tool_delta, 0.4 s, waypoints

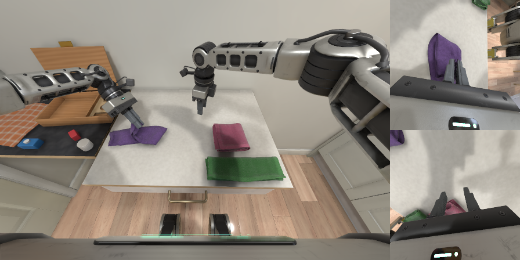R 30 378 414, -1 100 0, 34 0 94, 40. L -220 391 335, 54 75 -38, -19 -33 -92, 6. Base. Head 0 52. Camera 573, 0 79 62, 100 0 0

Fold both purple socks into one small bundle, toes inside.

R500500500 L468481523493510486534 B500500500 E500500
